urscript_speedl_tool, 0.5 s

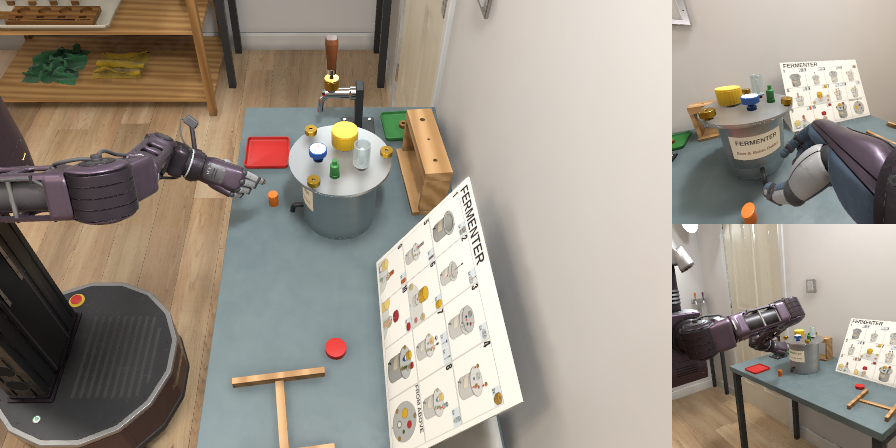R -169 828 831, 47 71 52, 80 -10 -59, 23, tips 13 14 105, 13 63 106, 5 36 63, -8 34 56, -18 32 50. Base. Camera 1722, 1 76 65, 100 -1 0

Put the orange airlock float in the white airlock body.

speedl(in_tool([-0.032, -0.036, 0.129, -0.16, 0.26, 0.36]), a=5)
rq_move(186)
set_thumb([0.000, 0.000, 0.000])
set_index([0.000, 0.003, 0.000])
set_middle([0.000, 0.000, -0.001])
set_ring([0.000, 0.000, 0.002])
set_little([0.001, 0.002, -0.001])
set_base([0.000, 0.000, 0.000])
